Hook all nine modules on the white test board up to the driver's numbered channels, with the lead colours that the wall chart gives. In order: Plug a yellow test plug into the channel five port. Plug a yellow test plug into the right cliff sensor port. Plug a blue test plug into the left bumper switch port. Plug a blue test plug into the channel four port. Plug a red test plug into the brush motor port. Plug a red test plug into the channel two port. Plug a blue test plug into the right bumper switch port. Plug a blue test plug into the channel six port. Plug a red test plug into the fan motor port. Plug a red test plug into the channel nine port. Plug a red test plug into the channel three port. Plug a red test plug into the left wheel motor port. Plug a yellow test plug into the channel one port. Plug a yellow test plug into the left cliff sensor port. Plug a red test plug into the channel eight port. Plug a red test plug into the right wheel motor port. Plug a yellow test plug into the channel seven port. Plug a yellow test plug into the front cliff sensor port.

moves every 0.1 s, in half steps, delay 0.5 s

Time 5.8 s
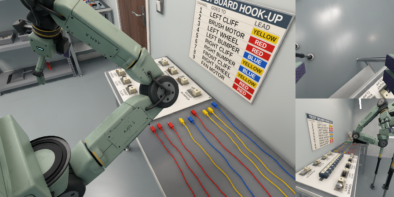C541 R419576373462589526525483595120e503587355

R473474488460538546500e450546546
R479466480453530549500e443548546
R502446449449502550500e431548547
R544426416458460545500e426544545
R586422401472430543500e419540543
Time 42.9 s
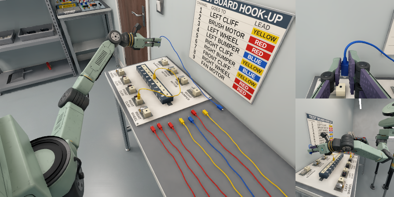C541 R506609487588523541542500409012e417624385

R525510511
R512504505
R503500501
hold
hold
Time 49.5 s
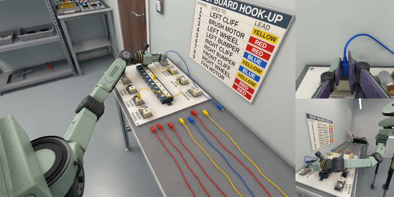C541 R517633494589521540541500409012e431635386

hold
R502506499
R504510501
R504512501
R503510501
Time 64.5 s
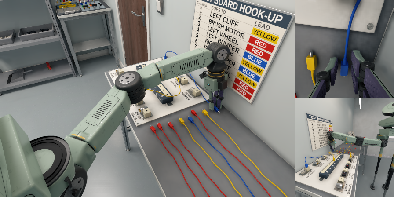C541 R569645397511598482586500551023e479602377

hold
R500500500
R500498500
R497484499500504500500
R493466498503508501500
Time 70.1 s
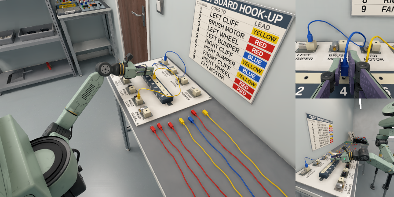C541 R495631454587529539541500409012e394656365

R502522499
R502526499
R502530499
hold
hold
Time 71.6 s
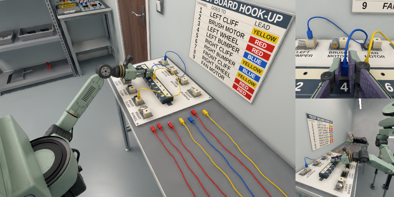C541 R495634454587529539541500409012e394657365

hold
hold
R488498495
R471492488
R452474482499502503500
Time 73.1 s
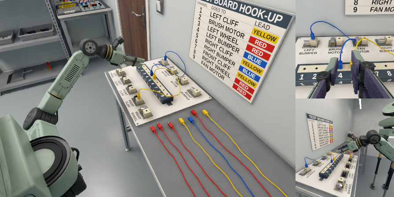C541 R484609442580554528533500406022e386628370

R557486389497532524500
R559488395498536528500
R562492404500540532500
R562494419502542533500
R564496431507542534500
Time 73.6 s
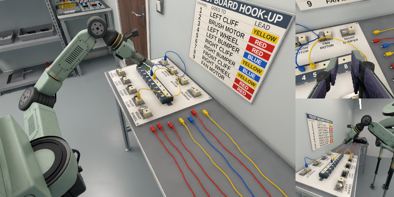C541 R497600413568573507510500400022e391610375

R563498442509544535500
R562500451514544536500
R559504462516544537500
R557506469520544536500
R559512475523546532500
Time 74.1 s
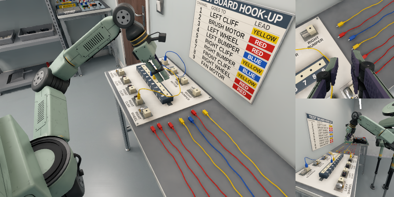C541 R512598390544589489475500403022e411593382

R557520482526544529500
R558536490528544527500
R560556497529544524500
R556576509525538519500
R551592521521532514500
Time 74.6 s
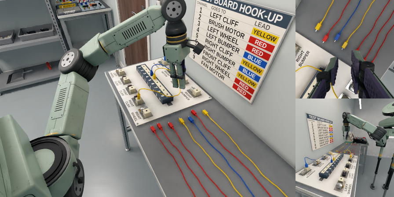C541 R528599380509599492439499421022e441579382

R536592528513522506500
R526584527509514503500
R516564524504508501500
R510546518
R504530513e495508504
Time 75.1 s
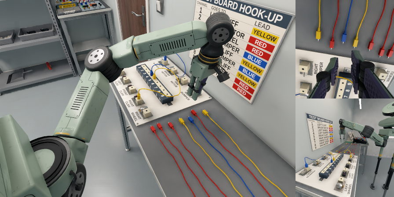C541 R542614381489598515415499447022e462579378

Re494496500
R501502502
hold
hold
hold
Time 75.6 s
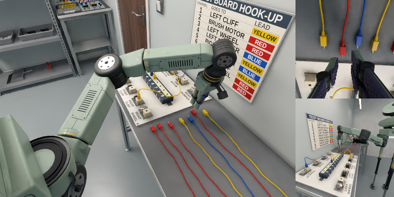C541 R546630386489597519412499453022e464586380

R501514497501506497500
R501532497501510497500
R501550497
R502556499500504500500
R502552499
R500538500
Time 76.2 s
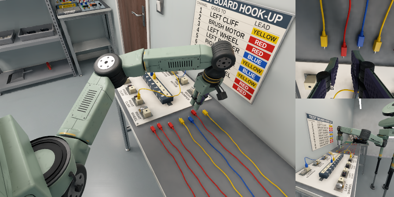C541 R546630386489597519412499453022e464585380

R500524500
R498514501
hold
R500502500
hold
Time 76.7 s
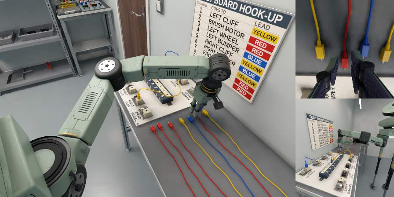C541 R547641386491597520409500458022e463590382

hold
R500500500500500500478
hold
hold
hold
hold
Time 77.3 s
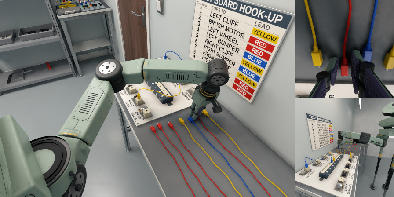C541 R547645386491597520409500458022e463592382

hold
hold
hold
R500490500
R501474502499496498500
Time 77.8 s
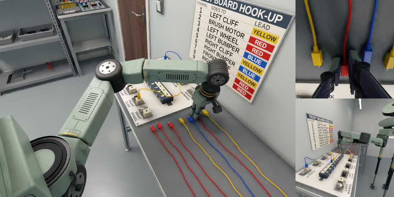C541 R547645386491597520409500458012e463592382

R503452503497492499500
R504428505496486499500
R505408509492478496500
R504390520491470492500
R503384528486464490500
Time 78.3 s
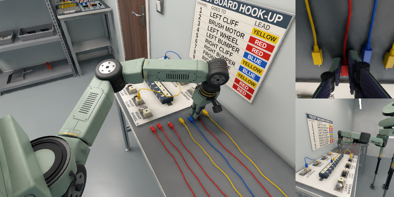C541 R547643386491598520410501457012e463591382

R501392535484458488500
R498408547482454485500
R493424557482454478500
R487436569481456473500
R480446580481458466500
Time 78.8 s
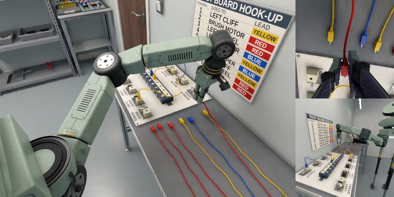C541 R548622389492599513419501441012e464584379

R473458586481464462500
R467468595481468460500
R464474596482472457500
R464482596486474456500
R459486600487476454500
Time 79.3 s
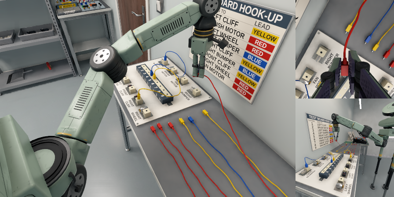C541 R546600403509599495447500415012e464577376

R459492600487478454500
R457496600488478451500
R456502598493480452500
R455506596495480451500
R454514597494480449500
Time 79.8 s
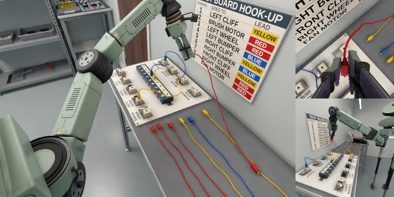C541 R537593426546588487472501404012e451582382

R454530593496482449500
R458550585497486451500
R465578572499490456500
R475608552500496466500
R491622530500498479500
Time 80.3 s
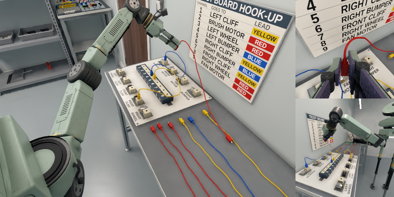C541 R526592452580559492490501401012e437595387

R514616510
R534588500
R547558497
R546530498
R535518499
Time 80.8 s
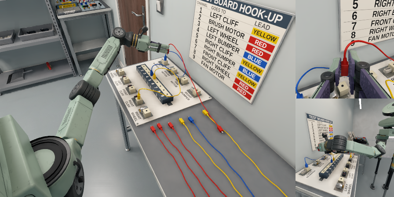C541 R517611470597526499498500400012e430617388

R521508500
R509502501
hold
hold
hold
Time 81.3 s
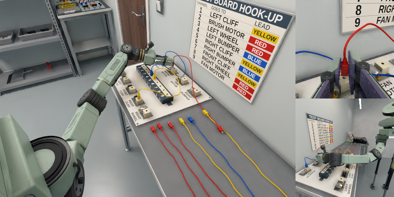C541 R526629470597524499498500400012e436628387

R501504497
R503508497
R502510499
R500510500
R500510500
R500514500
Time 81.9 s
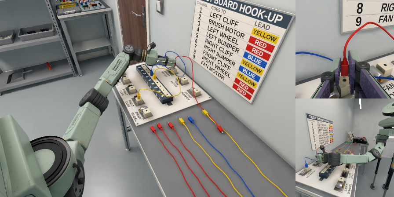C541 R528629470597524499499500400012e437628387

R499520498500500500500
R501526497
R502530499
R502532499
R502532499
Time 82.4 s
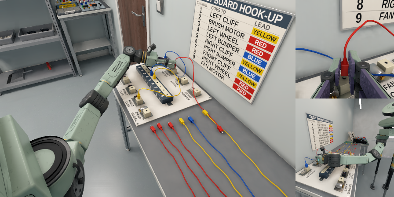C541 R528631470597524499499500400012e437629387

R504524499
R504514499
R504506499
R504502499
R504498499
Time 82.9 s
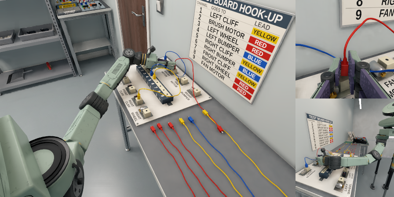C541 R527633470598522500499501400012e437632387

hold
hold
R504498499500500500510
hold
hold
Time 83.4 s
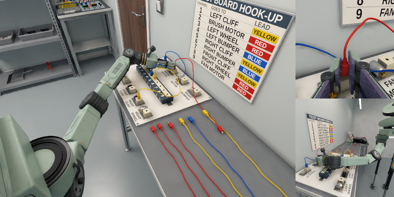C541 R527633470597524499499500400012e437631387

hold
hold
hold
R487498500
R466492500
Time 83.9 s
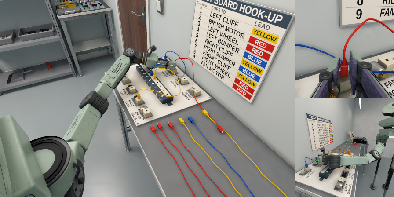C541 R528633470597524499499500400022e437630387

R446476503501498504500
R435452502501498510500
R442424498500496521500
R463402491500494532500
R493398471498488539500
R519412441496480539500
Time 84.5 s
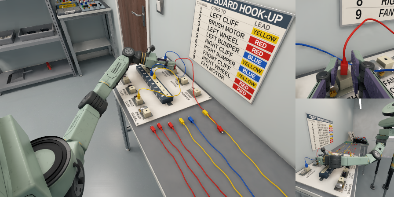C541 R525632470597524499499500400022e435631387

R537436412497474535500
R548456396495472529500
R555468390493470525500
R559476384493470523500e485428486
R556482387492470521500e505426488
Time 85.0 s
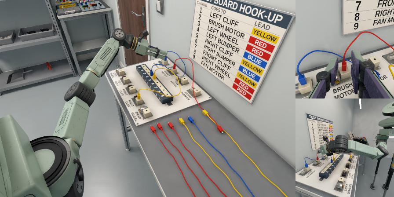C541 R514613468590544504505501400022e424616387

R558486387490468520500
R557488391488466523500
R556490394487464523500e572420489
R554490401485460524500e598454498
R553494403480458523500e615464497
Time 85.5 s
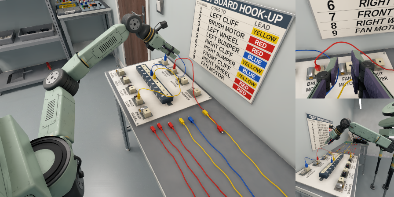C541 R526602442571566523530501405022e413599384

R551496410476456524500e618448481
R547496418474454525500
R544498423474454523500
R542500428471454520500
R539504433468452519500
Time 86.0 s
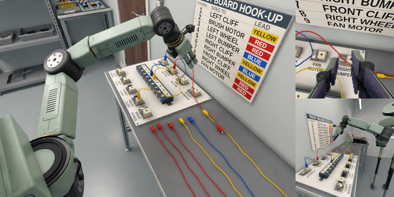C541 R542599412545582535561501421022e433579381

R535504440467452515500
R534510443466454513500
R532518443465452509500
R533532445465452507500
R530544448465454503500
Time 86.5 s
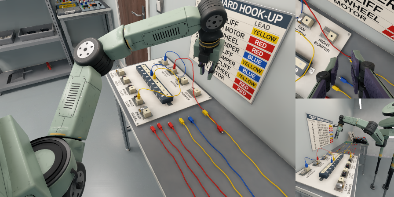C541 R554598392514596525588500452022e463569373

R524562452468456500500
R521578460474460498500
R514584472480470498500
R509578482487480498500
R503564491493488498500
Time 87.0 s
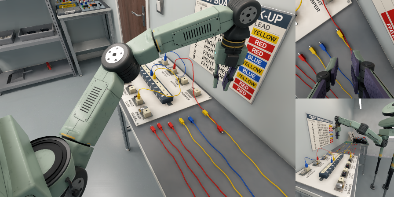C541 R561602379500600500599500489022e477572368

R501548496497494499500
R500532500
hold
hold
hold
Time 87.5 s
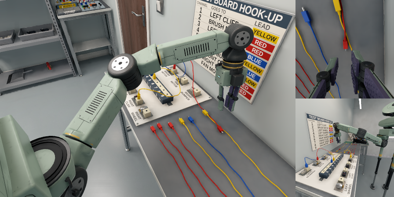C541 R566622369504598479598500520022e476585375

hold
R501518502503498501500
R499538503507496502500
R499556503507496502500
R499562503
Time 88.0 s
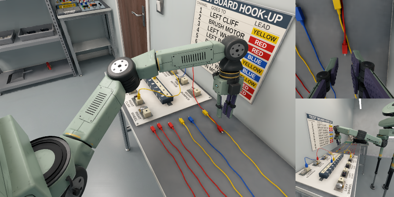C541 R566628369505598479598500522022e475587376

R500556500502498499500
R500544500
R499526498
R500516500
R500508500
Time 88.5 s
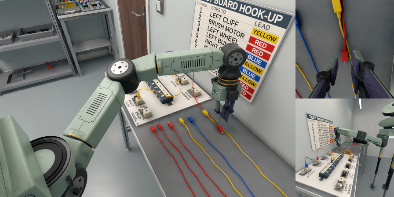C541 R566638369504598482597500524022e474590377

hold
R500500500
hold
hold
hold
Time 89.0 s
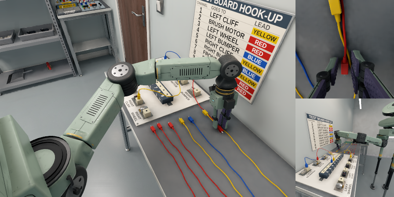C541 R566644369504598483597500525022e474593378

R500500500500500500478
hold
hold
hold
hold
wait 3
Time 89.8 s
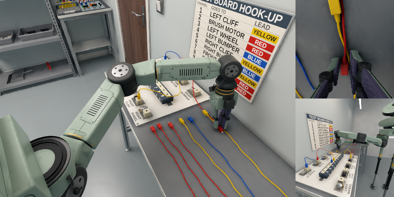C541 R566645369505598483597500525013e474593379

R500490500500502500500
R503476501502506499500
R503452503503510501500
R504432505504516501500
R505410509507526502500
